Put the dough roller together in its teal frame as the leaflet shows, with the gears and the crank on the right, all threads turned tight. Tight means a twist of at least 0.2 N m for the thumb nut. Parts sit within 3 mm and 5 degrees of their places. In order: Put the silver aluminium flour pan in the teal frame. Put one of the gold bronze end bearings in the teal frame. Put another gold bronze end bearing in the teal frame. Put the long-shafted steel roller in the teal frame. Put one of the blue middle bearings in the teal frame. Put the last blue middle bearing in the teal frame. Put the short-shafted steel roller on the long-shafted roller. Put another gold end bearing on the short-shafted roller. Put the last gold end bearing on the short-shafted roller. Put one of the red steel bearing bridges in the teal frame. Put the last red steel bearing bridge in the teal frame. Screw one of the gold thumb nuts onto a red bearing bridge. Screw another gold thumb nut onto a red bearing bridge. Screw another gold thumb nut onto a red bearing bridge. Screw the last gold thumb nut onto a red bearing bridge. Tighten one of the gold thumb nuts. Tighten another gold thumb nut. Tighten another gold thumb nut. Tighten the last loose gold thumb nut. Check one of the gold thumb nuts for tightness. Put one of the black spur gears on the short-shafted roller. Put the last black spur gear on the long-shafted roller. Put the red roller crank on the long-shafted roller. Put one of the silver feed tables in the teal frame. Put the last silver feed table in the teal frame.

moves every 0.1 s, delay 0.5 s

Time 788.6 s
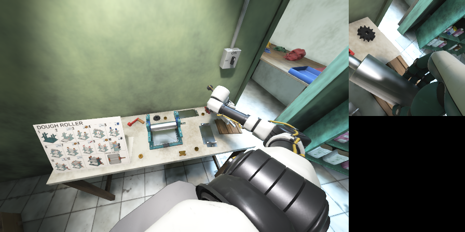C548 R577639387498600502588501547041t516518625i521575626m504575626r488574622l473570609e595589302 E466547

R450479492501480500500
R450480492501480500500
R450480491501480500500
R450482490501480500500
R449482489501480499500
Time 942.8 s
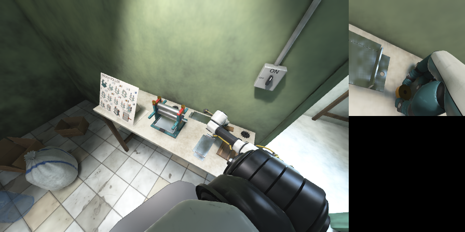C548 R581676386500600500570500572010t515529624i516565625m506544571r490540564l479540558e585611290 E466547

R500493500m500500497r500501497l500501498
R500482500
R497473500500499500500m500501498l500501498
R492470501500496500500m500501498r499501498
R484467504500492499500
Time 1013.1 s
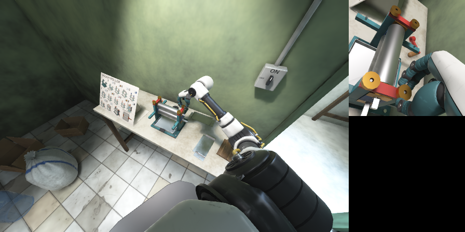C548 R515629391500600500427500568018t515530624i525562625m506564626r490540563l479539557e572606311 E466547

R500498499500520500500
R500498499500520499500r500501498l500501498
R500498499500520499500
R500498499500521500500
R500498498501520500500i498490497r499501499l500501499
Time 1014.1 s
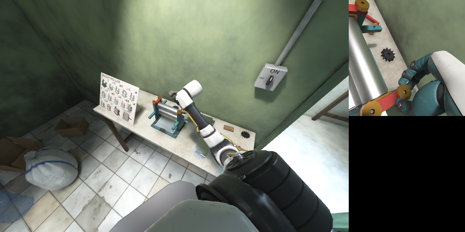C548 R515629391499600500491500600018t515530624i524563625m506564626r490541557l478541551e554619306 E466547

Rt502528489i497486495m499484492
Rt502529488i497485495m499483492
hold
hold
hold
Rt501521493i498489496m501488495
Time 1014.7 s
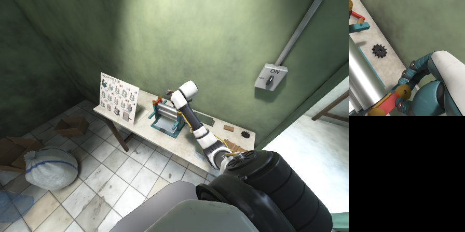C548 R515629391500600500505500600018t515530624i524563625m506563625r490543556l478542551e547621305 E466547

Rt500506499i499497499m500497499
Rt500499500i500501500m500501500
R500498499t500497500i500503500m499503500
Rt500495500i500505500m500505500
Rt500494500i499507500m501507500r500499502l500499501
Ri499505500m501505500r500498506l501498505
Ri499502500r500498504l500499504
R499498498500498500500t500499500r500498506l501499506
R499498498500492500500m501500500r500499505
R499498499500486500500l501499504
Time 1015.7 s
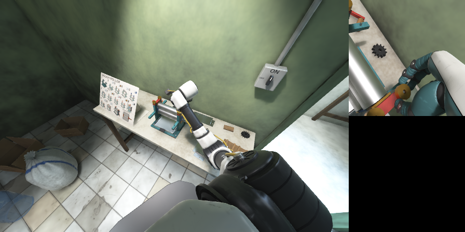C548 R515629391500600500505500600024t515527624i525567625m505566625r490543556l478542551e546621305 E466547

R500498499500482500500l500500502
R500499499500482500500r500500501
R500498499500482500500r500500501
R499498499500482501500
R499498498500482501500
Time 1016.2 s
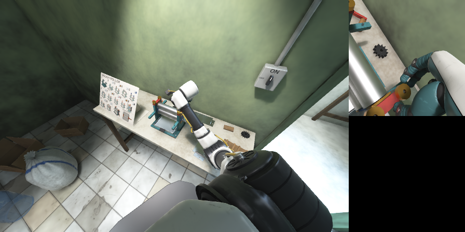C548 R515629391500600500500500600034t515522624i523571625m506571626r490540563l479539557e548621305 E466547

R499498498500482500500
R499498499500482500500
R499499499500482500500
R500499499500482501500
R500498499500481501500
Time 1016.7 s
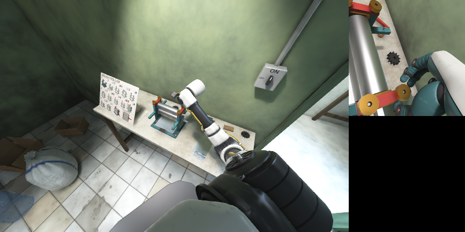C548 R515629391501600500469500595034t515522624i523571625m507571626r490540566l478539559e560616307 E466547

R500498500500482500500
R499498500500482500500
R498498499500482500500
R499498499500482500500
R499498499500482500500
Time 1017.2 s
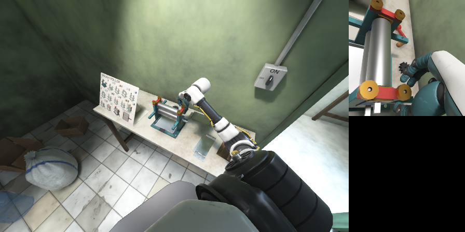C548 R515629391500600500440500580034t515522624i523571625m507571626r490540566l478539559e569610309 E466547

R500498499500482500500
R499498499500482500500
R499498499500484500500
R499498499500490501500
hold
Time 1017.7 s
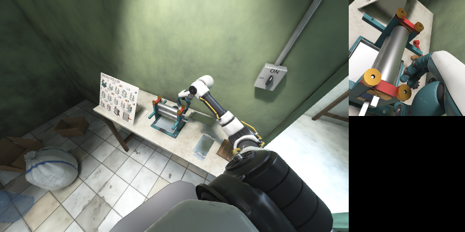C548 R515629391501600500417500556034t515522624i523571625m507571626r490540566l478539559e572605312 E466547

R500499498500499500500
hold
Rt500501500i500499500m500498500
Rt500505500i500495500m500494500
hold
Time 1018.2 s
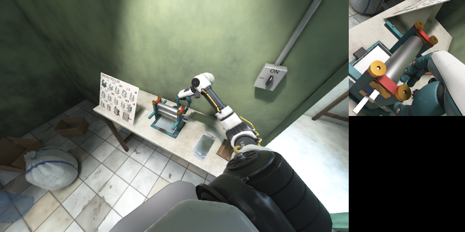C548 R515629391500600500405500531034t515522624i523571625m507571626r490540566l478539559e569602316 E466547

Rt500504500i500495500m500494500
R500499498t500504500i500495500m500494500
R500499498500505500500t500504500i500495500m500499500
R500499498500513500500t500499500i500494500
R501498499500519500500t500507498i500496498m499494497
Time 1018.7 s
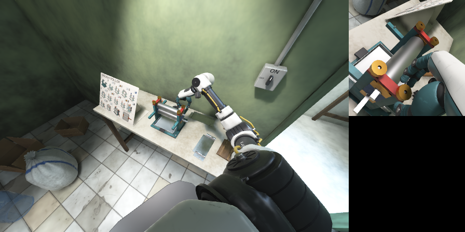C548 R515629391500600500405500530031t515524624i523570626m507569626r490540566l478539559e569602316 E466547

R501498499500520500500t502519494i499492497m499488495r500500497l501500498
R501498499501520499500t503529489i498487495m499483493
R500498499501521499500t503529489i497486495m499482492r500500497l501500497
R500498499501521500500i497485495m499481492r500500497
R500498500500520500500r500500497l500500498
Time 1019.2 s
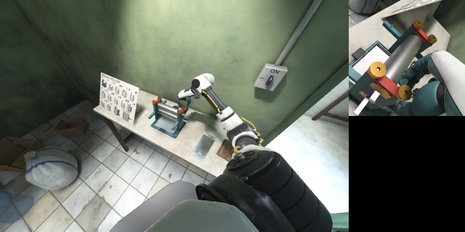C548 R515629391500600500407500538022t515527625i524563626m507565626r490540566l478539559e571603315 E466547

R501498500500520500500m500482492r500500497l500500498
R501498499500521499500r500500497l500500498
R501498499500521499500
R501498499500521499500t501528489r500501497l500501498
R501498499500520499500
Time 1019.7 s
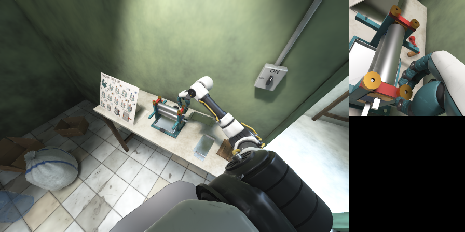C548 R515629391500600500427499568017t516531624i524562625m506564626r490540562l479539556e572607310 E466547

R501498499500520499500
R502498498500521500500r500501499l500501498
R502498498500521500500
R502498498500521499500
R502498498500520499500r499501499
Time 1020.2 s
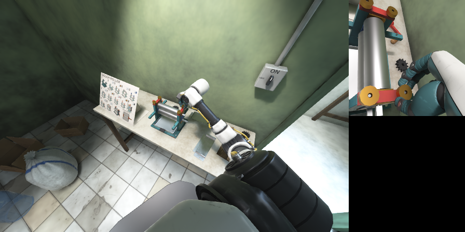C548 R515629391500600500456500590017t517530624i524562625m507564626r490540559l479540554e566613307 E466547

R502498498500516499500
hold
hold
R501498498500500500500t506528489i497487495r500501500
hold
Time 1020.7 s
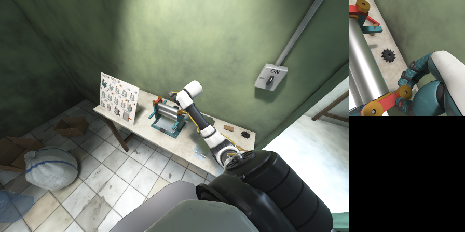C548 R515629391499600500490499600017t515530624i524561625m507565626r490542557l478541551e553619305 E466547

hold
hold
hold
Rt503516495i498493498m499489496
R501498498t500501500i500499500m500499500
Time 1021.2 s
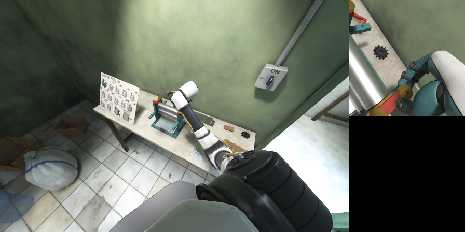C548 R515629391499600501504499600017t513531624i524561625m507565626r490542556l478541551e548621304 E466547

Rt500498500i500502500m500502500
Rt500496500i500504500m500504500
Rt501493500i500508500m500506499r500499502l500499501
Rt501493500i499508499m499505499r500497503l500499503
Rt501496500m499502499r500498506
Ri499502500r500499505l501499506
R499498499500497499500l501500504
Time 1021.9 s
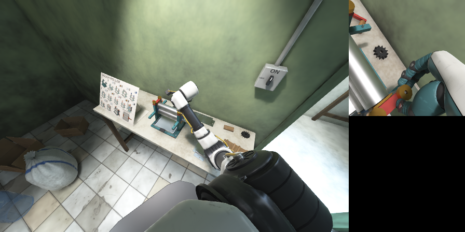C548 R515629391499600501504499600022t514528624i525564626m508567627r490543556l478541551e548621305 E466547

R501498499500490499500t500501500m500499500r500500502
R502498499500484499500i500499500r500500502l500500502
R502498499500481500500r500500502
R500498498500481500500r500500502
R499498498500481500500r500500502l500500501
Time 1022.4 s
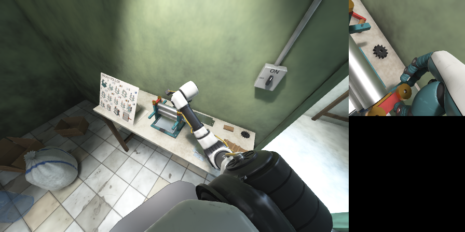C548 R515629391499600501504499600035t515522624i524572625m507572625r490541562l478540556e547621305 E466547

R499499499500481500500
R499498500500481500500l501499501
R499498499500481500500
R500498499500481500500
R500498499500481501500
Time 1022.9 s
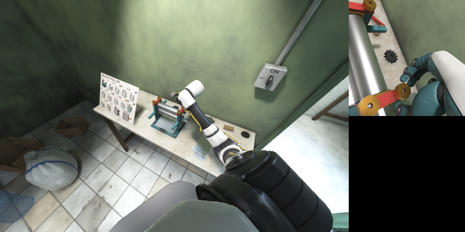C548 R515629391500600500475500597033t515523624i524571625m507571625r490541565l478540559e557618306 E466547

R500498499500481501500
R499498499500481500500
R499498499500481500500
R499498500500485501500
R499498500500492500500
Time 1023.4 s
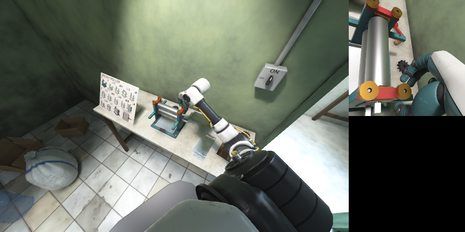C548 R515629391501600501444500583033t515523624i524571625m507571625r490540566l479539560e568611308 E466547

R499498499500497500500
hold
hold
Rt500504500i500495500m500495500
hold
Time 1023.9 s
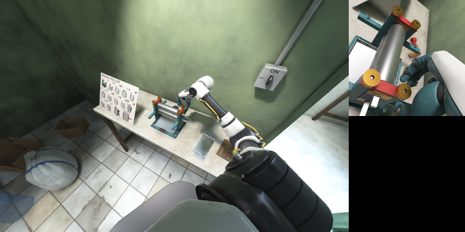C548 R515629391500600500421500562033t515523624i524571625m507571625r490540566l479539560e573605311 E466547

Rt500504500i500495500m500495500
R499498499500501500500t500503500i500495500m500495500
R499498499500507500500t500503500i500497500m500499500
R499498499500512500500t500503501i499500500
R500499498500515500500t500501500
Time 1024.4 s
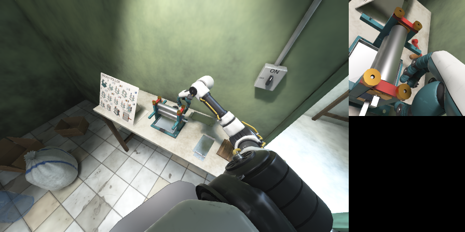C548 R515629391500600500421500561029t515525624i524569625m507569625r490540566l479539560e573605311 E466547

R500499498500516500500t501510497i499493498m499493497r500500499l500500499
R500499499500516500500t503521492i499486496m499487495r500500497l500500497
R499498499500516499500t504528489i498481494m499482493l501500497
R500498499500516499500m499484493r500500497
R499498499501516500500t505528489r500500497l501501497
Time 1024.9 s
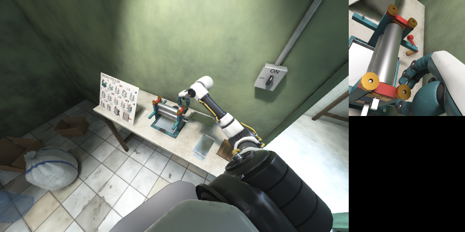C548 R515629391500600500428500569023t515528625i524566626m507566626r490540566l479539560e572606310 E466547

R499498498501516500500m500486494
R500498498500516500500t508528489m500487495r500500497
R500498499500516500500t510528489r500500497l500500498
R500498499500516499500
R500498499500516499500m500486494r500501497l500500498
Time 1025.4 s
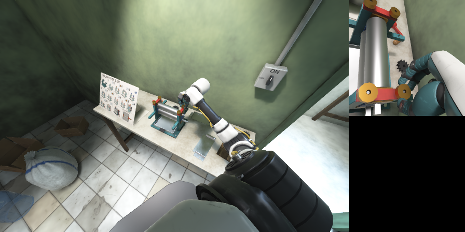C548 R515629391500600500451500587017t512531624i525563625m505562625r490540563l479539557e568611308 E466547

R500498499500515499500
R500498499500512500500
R500498498500508500500t511528488r500501499l500501499
R501498498500506500500
R501498498500506500500
